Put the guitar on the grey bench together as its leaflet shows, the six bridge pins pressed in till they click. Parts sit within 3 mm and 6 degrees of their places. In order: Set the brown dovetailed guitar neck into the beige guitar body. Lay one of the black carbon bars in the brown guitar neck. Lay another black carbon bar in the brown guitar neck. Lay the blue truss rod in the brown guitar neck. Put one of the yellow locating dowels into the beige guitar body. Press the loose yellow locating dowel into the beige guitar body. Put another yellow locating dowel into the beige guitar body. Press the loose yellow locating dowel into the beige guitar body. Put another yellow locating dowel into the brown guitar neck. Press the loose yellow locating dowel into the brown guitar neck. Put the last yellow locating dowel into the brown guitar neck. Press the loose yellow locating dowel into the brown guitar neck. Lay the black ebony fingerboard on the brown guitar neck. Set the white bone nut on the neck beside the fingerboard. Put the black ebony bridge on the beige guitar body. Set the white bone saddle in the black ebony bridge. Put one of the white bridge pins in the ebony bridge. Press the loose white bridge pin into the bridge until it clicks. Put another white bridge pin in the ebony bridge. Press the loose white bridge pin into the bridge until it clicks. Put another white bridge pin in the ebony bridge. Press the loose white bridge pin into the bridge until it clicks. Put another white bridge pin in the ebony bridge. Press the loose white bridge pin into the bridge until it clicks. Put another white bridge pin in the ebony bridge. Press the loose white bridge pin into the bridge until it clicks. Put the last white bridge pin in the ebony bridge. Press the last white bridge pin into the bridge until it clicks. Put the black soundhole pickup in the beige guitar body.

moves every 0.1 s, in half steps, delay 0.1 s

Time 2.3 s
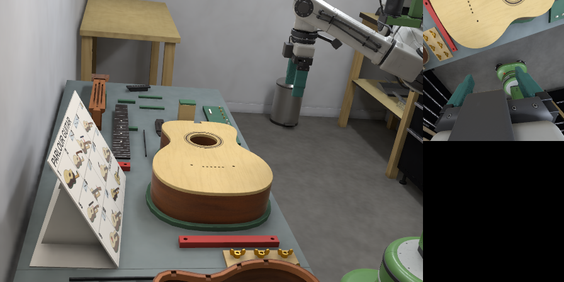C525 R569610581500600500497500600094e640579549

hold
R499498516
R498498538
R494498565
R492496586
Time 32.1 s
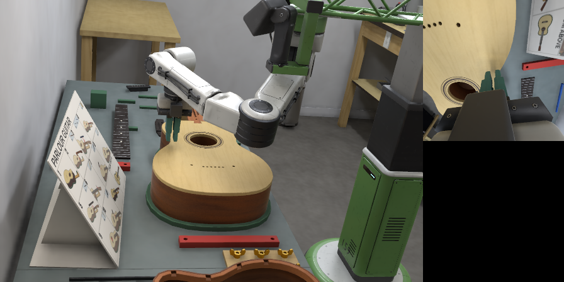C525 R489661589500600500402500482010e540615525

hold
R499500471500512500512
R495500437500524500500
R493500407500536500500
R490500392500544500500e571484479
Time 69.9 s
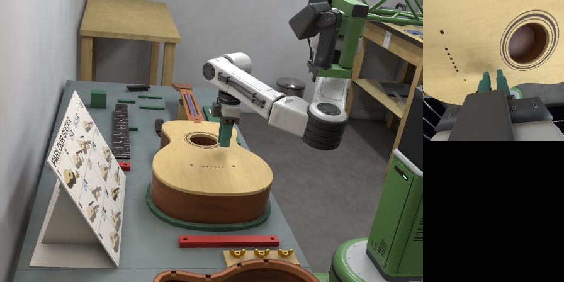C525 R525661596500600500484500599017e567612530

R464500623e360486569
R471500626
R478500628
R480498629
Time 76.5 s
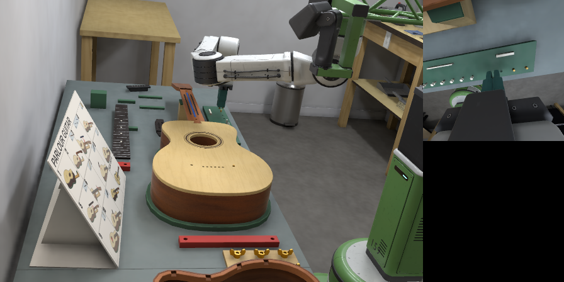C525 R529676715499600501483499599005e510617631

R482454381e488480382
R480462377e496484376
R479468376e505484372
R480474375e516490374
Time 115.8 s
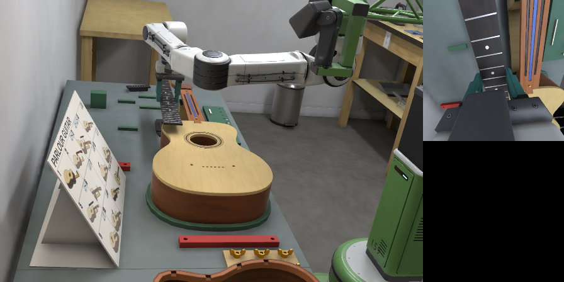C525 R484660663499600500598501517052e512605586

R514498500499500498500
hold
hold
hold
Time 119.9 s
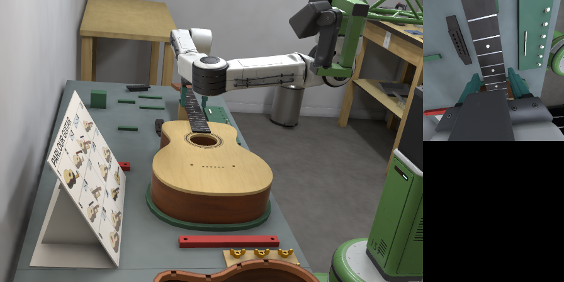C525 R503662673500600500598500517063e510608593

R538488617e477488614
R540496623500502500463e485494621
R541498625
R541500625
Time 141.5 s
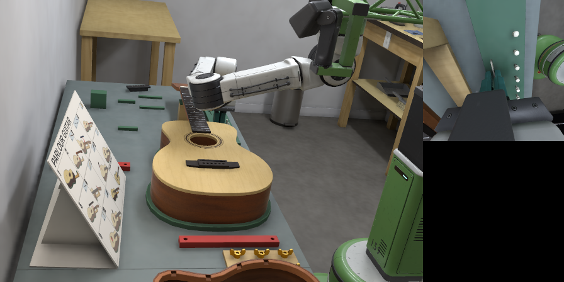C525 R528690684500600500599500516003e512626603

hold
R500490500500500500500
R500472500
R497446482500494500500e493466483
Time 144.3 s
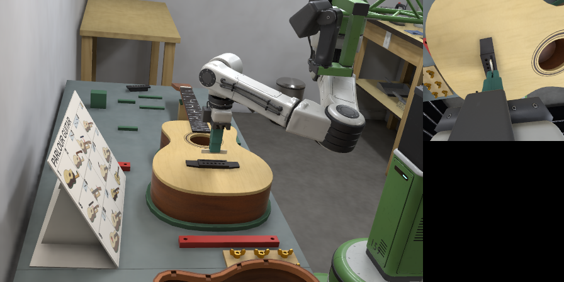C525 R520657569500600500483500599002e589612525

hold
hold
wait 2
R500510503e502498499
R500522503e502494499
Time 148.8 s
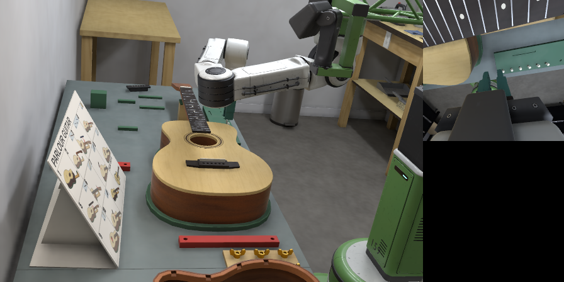C525 R536671662500600500483500599018e515617582

R531556534e494534543
R517530517
hold
hold
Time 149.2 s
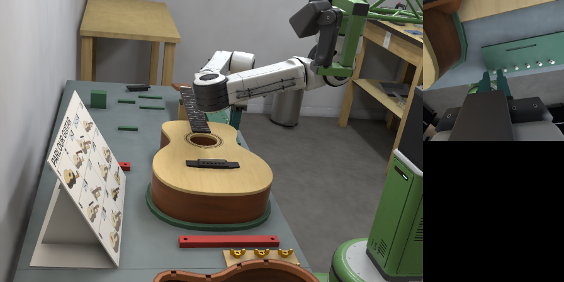C525 R541679667500600500483500599018e514622588

hold
hold
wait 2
R500512500
R498526501
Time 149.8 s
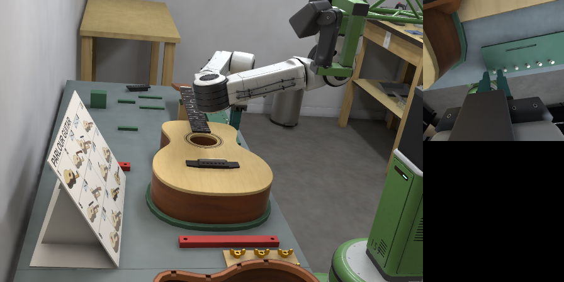C525 R541680667500600500484500599018e515622588

R501536502
R501536502
R500526500
R500514500
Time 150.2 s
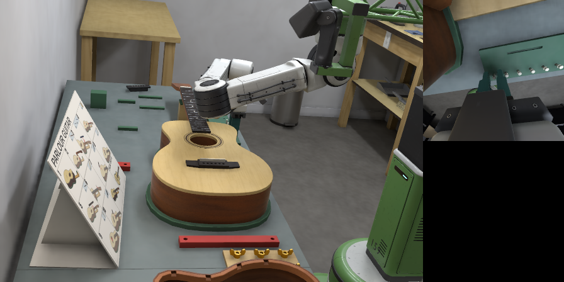C525 R541687667501600500484500599018e516627588

R500506500
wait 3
R500498500500500500482
hold
hold
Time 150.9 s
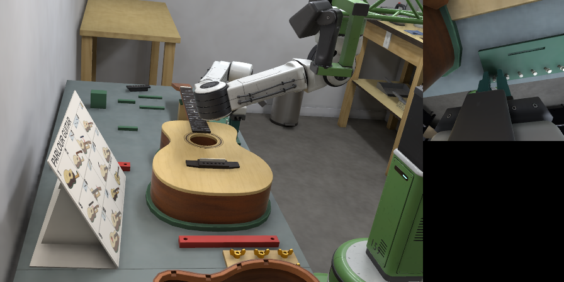C525 R541688667501600500484500599018e516627588

R500500500
hold
hold
R500492500
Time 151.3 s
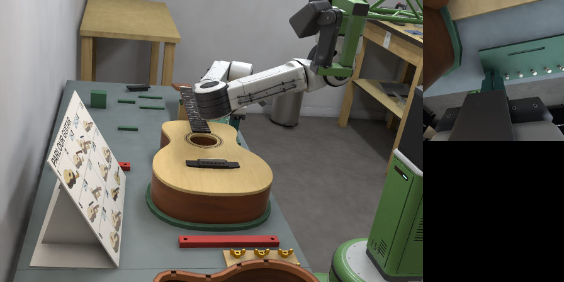C525 R541688667501600500484500599007e516627588

R500480500
R495454493e492468496
R487424482
R474408462
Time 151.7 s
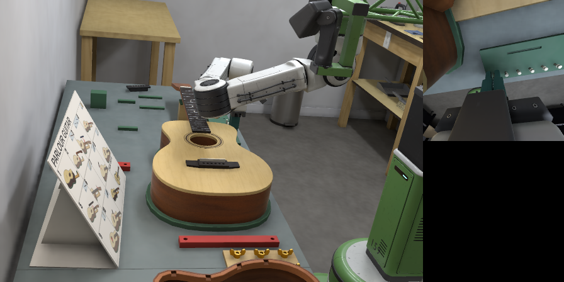C525 R540681666500600500483500599007e515621586

R458408444
R449414431
R445424421
R446444409e554458403
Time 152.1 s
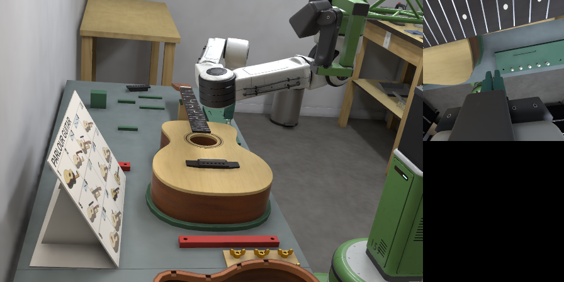C525 R531662654500600500484500599007e520610570

R451470395e570472397
R457488386e584488394
R460494381e593496403
R468492381e597506415
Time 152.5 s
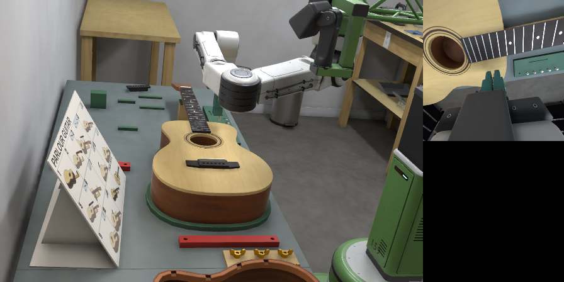C525 R521656632501600501484500599007e537606548

R478494378e601514424
R489494376498500501500e607524432
R499494376e609520440
R507494378e611508449
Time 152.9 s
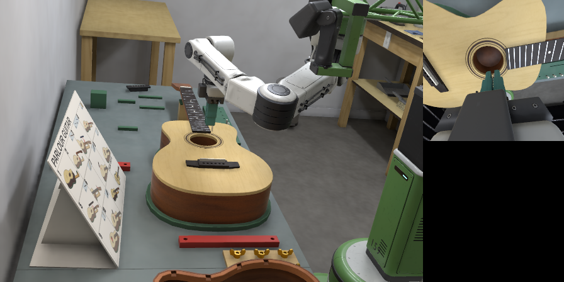C525 R516655606500600501484499599007e560611533

R514494378e614498454
R523492379e614496464
R532494382e617498472
R534500398e602500482
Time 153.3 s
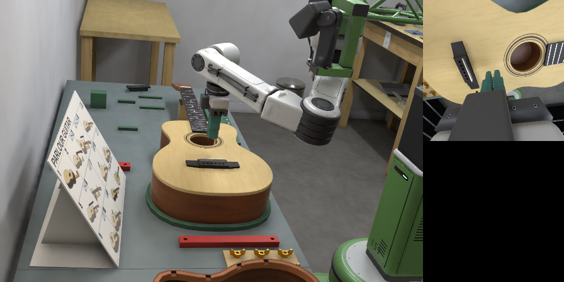C525 R520654580500600500484500599007e584610526

R529510426e576504490
R518510456
hold
R502500496
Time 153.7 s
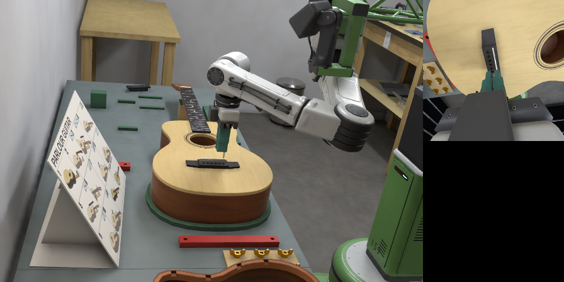C525 R525655566500600500484500599007e595611524

hold
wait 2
R498500501
hold
hold
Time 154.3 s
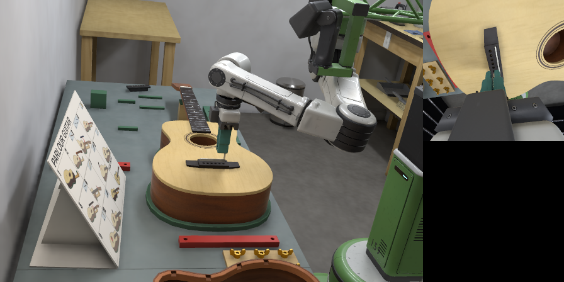C525 R525655566500600500484500599007e595611524

hold
R501510502e504500499
R500520503e506498498
R498524501e500498500
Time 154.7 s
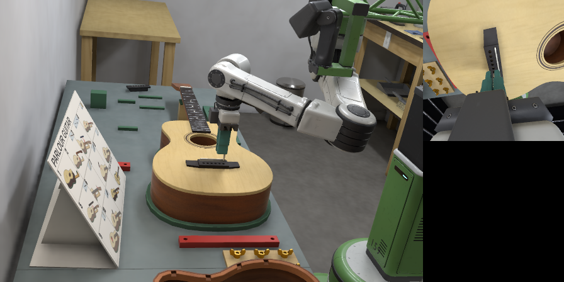C525 R525657566500600500484500599007e595611524

R498520501e500502500
R500518500e506500498
R500518500e506496498
R500514500e506498498
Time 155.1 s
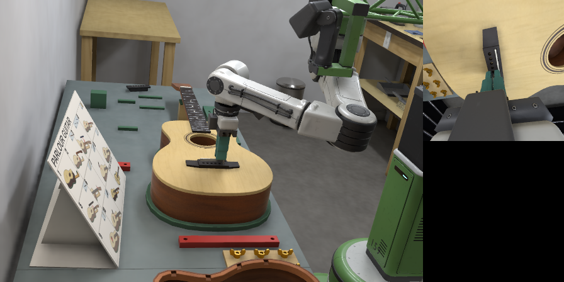C525 R525661566500600500484500599007e595610524

R498508501e500500500
hold
hold
R500500500500500500500
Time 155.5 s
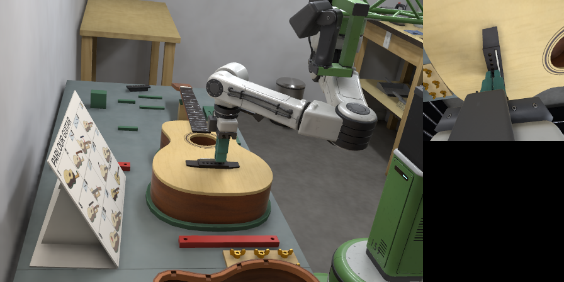C525 R525662566501600500484501599007e595610524

hold
hold
hold
R500500500500500500510
R500500500500500500506
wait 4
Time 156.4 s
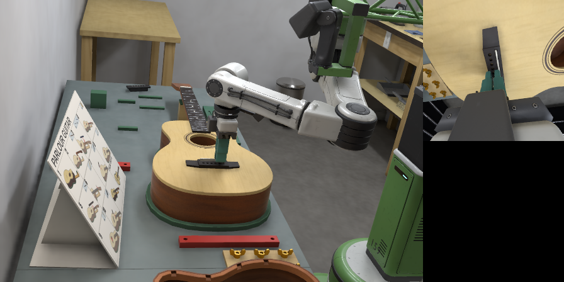C525 R525662566501600500484500599013e595610524

R501496502
R501488502501500502500e501508502
R500484500501500502487e500512503
R500490500
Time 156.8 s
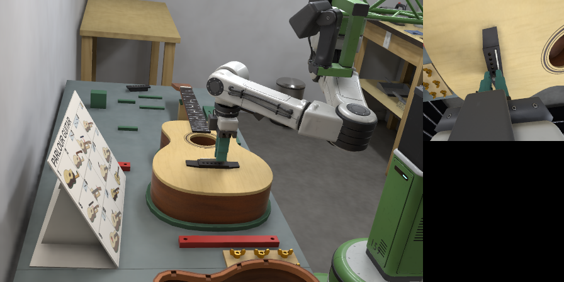C525 R525660566500600500484500599004e595611524

hold
hold
R500502500
R500506500
R501510502
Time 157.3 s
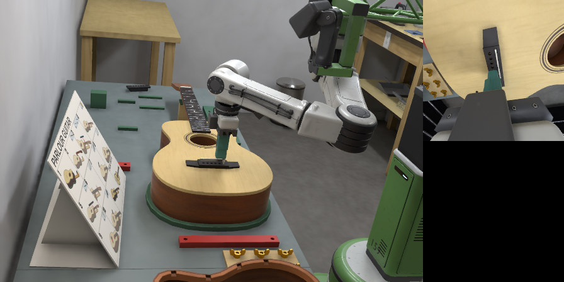C525 R525660566500600500484500599000e595612524

R501514502
R501516502
R500520500
R500518500
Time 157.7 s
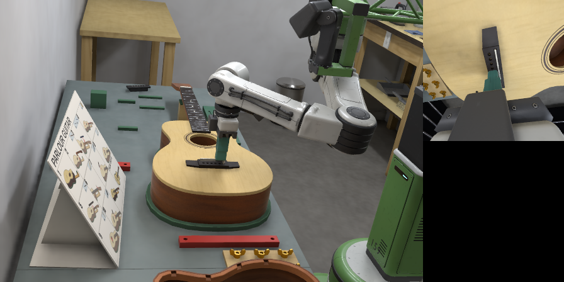C525 R525662566500600500484500599000e596613525

R501514502
hold
hold
R500500503
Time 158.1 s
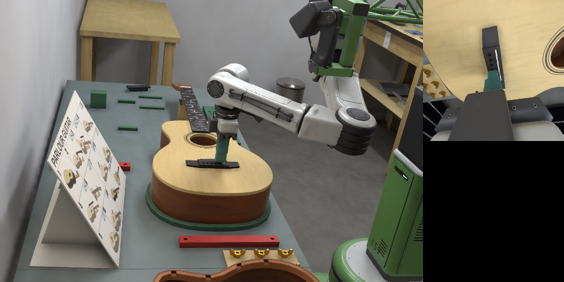C525 R525662566500600500483500599000e596613525

R499486508
R492472537
R485466569500500500518
R480480597e412488511
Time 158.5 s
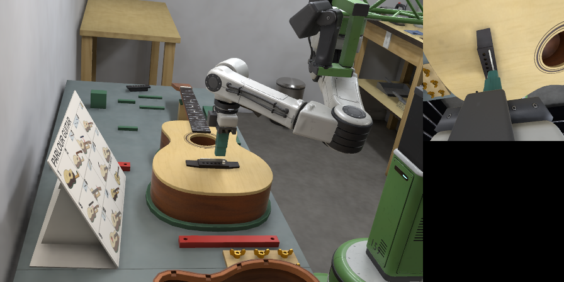C525 R523658574500600500484500599000e589611525

R480494614e395496520
R486502622e391502525
R493506622e387504538
R499506620e389490544
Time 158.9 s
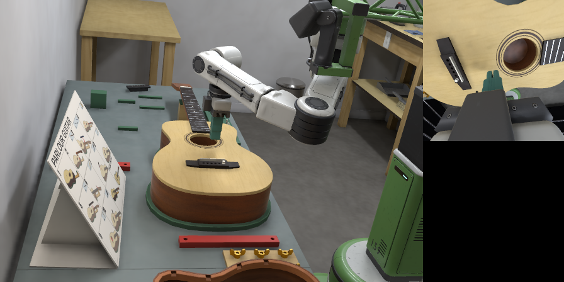C525 R521658598500600500483500599011e566611531

R502506621e387490555
R507506622e385480566
R512506621501500502500e389484575
R520504618e394494589
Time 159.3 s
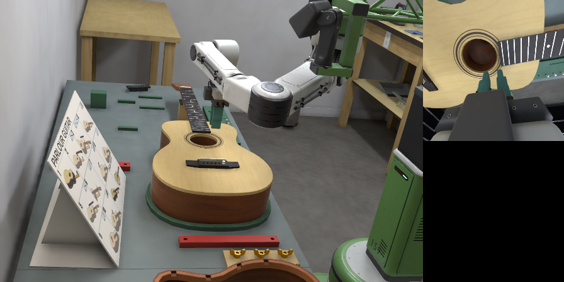C525 R522659624500600499484501599018e542607544

R525504619e400504597
R528506620
R530508616
R537524608
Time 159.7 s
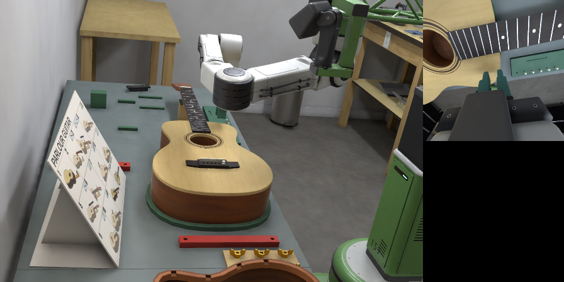C525 R528660649500600500484500599018e522609567

R541544601
R542564591
R539572580e475546593
R532564563e486538574
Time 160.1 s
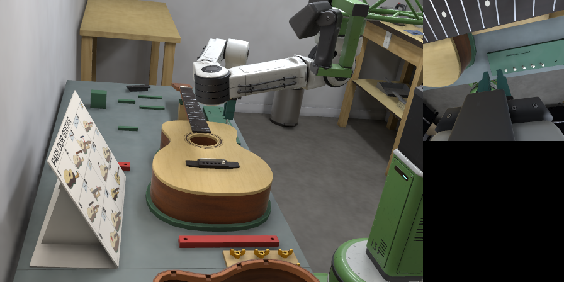C525 R536673668500600500484500599018e513617589

R523548547e491528550
R513526525
hold
hold
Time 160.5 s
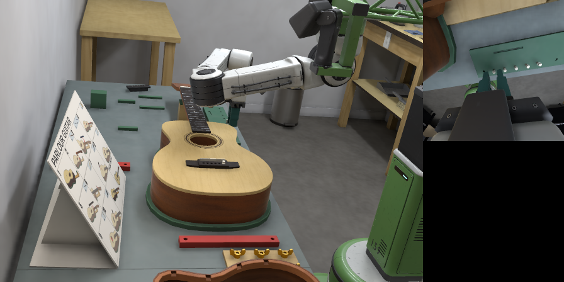C525 R539679674500600500484500599018e512621597

hold
hold
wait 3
R500512500
R500526500
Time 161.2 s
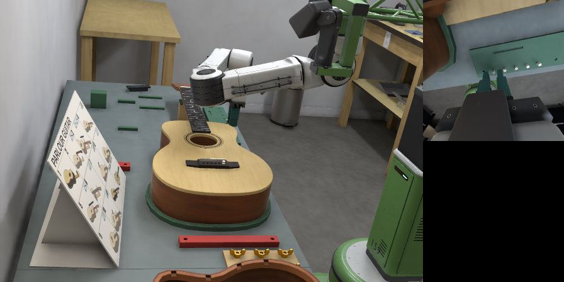C525 R539679674500600500484500599018e512622596

R502536499
R502536499
R502526499
R500514500
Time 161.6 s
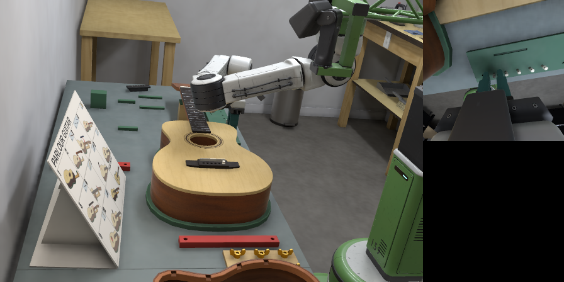C525 R540686674500600500484500599018e513626596

R500506500
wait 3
R500498500500500500482
hold
hold
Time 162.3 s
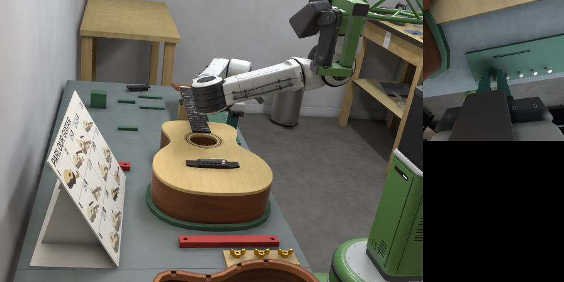C525 R539688674500600500484500599018e513626596

hold
hold
hold
R501492502
